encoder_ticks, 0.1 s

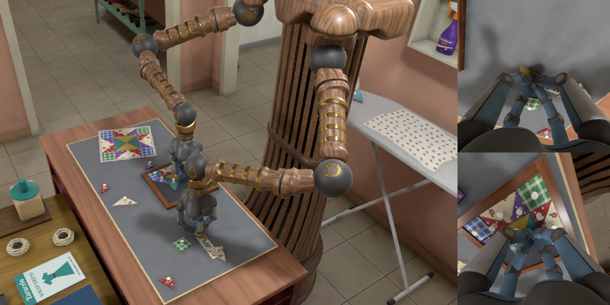R joints 27 72 -110 115 65 -80 -15, 493 7 922, 0 0 -100, -30 95 0, 6, tips 0 -13 178, 12 -1 179, 0 12 179, -13 0 178. L joints 61 69 -107 110 64 -82 36, 588 281 913, -1 0 -100, -95 30 0, 13, tips 0 16 179, 17 0 179, 0 -17 179, -17 0 179. Torso joints 469. Base. Camera 1103 1229 2078, -44 -66 -61, -86 51 6
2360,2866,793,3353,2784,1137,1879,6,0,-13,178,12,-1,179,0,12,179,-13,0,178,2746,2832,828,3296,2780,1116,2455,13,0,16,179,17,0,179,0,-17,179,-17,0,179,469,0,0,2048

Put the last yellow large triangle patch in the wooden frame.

2360,2866,793,3353,2784,1137,1879,7,0,-14,178,14,-1,178,0,13,178,-14,0,178,2746,2832,828,3296,2780,1116,2456,7,0,12,179,12,0,179,0,-12,179,-13,0,179,469,0,0,2048
